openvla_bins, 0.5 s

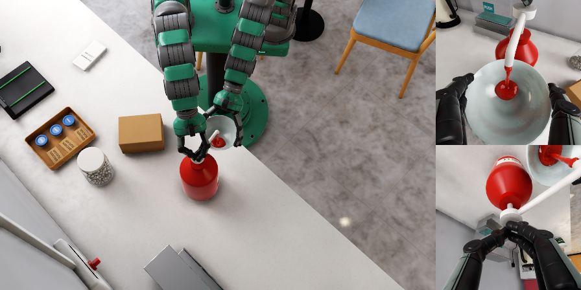R -65 31 1343, 12 79 60, 97 -23 10, 0, tips 0 -4 145, 12 4 145, -12 6 146. L 3 -32 1469, -28 92 28, -93 -33 15, 124, tips 0 74 146, 12 -64 148, -12 -71 148. Camera 2393, 0 -43 -91

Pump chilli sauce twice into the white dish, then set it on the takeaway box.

128 132 137 128 128 128 0 128 128 128 128 128 128 128 128 128 128 128 128 128 128 128 221 128 128 128 128 128 128 128 128 128
